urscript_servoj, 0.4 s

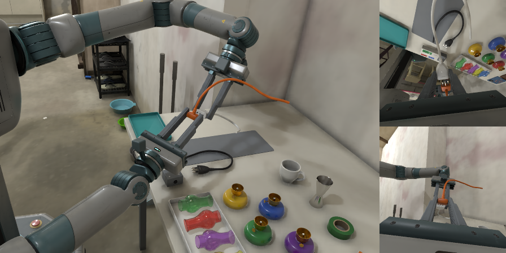R joints 60 4 -81 89 -141 -15 29, 551 332 217, 7 94 33, 99 -3 -11, 34. L joints 117 68 -116 88 -43 85 106, 548 404 199, -11 -60 -79, 99 -3 -11, 37. Torso joints 556. Camera 901 -348 648, -40 76 -52, 86 50 8
servoj([1.0508, 0.0769, -1.4073, 1.5461, -2.4656, -0.2608, 0.5005]) # right
rq_move(188) # right
servoj([2.0505, 1.1934, -2.0317, 1.5399, -0.7488, 1.4857, 1.8504]) # left
rq_move(181) # left
set_torso([0.556])

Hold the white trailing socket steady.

servoj([1.0474, 0.0657, -1.4083, 1.5339, -2.4657, -0.2607, 0.4956]) # right
rq_move(255) # right
servoj([2.0510, 1.1949, -2.0307, 1.5424, -0.7458, 1.4817, 1.8576]) # left
rq_move(255) # left
